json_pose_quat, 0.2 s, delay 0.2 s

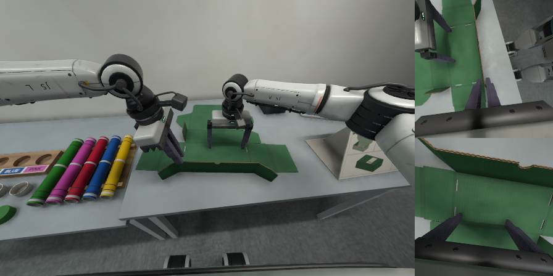R 519 -96 15, 0 0 -100, 5 100 0, 127. L 399 78 108, 0 -23 -97, -100 5 -1, 14. Base. Camera 147 -2 466, 68 -2 -73, -3 -100 0
{"right": {"position": [0.519, -0.096, 0.015], "rotation": [0.002, 0.024, 1.000, 0.000], "gripper": 0.127}, "left": {"position": [0.399, 0.078, 0.108], "rotation": [0.081, 0.685, -0.719, 0.084], "gripper": 0.014}, "base": [0.000, 0.000, 0.000]}

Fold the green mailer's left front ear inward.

{"right": {"position": [0.518, -0.096, 0.000], "rotation": [-0.001, 0.019, 1.000, 0.001], "gripper": 0.128}, "left": {"position": [0.336, 0.120, 0.081], "rotation": [0.089, 0.686, -0.717, 0.086], "gripper": 0.034}}
